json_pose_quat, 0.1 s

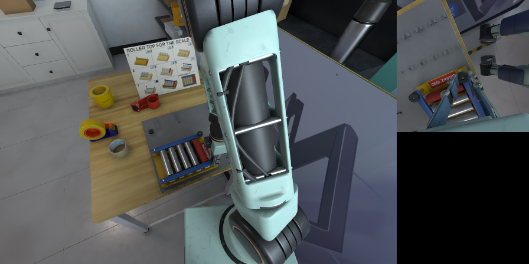R 327 42 81, 1 1 -100, -98 -19 -1, 26. Camera -6 132 735, 59 -3 -80, -6 -100 0
{"arm": {"position": [0.327, 0.042, 0.081], "rotation": [0.006, -0.770, 0.638, 0.001], "gripper": 0.026}}

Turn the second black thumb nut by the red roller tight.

{"arm": {"position": [0.326, 0.035, 0.081], "rotation": [-0.001, -0.628, 0.778, -0.006], "gripper": 0.000}}
